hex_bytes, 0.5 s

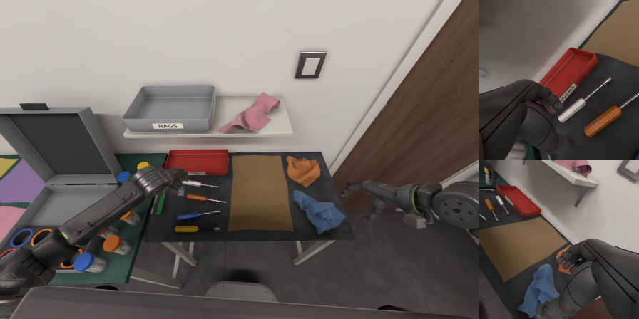R 319 464 209, -22 97 -9, -34 1 94, 64, tips 13 1 104, 18 78 105, 3 78 105, -10 78 102, -24 79 90. L -219 593 350, 0 100 -1, -16 -1 -99, 45, tips 13 -11 105, 17 -68 106, 4 -68 105, -10 -69 102, -23 -71 92. Base. Camera 708, 0 78 63, 100 0 0

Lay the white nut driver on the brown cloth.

7FC7FF80080080080034180080080080080080080080080080080080080080080082457FA057F7805804722800800800800800800800800800800800800800800800800800800
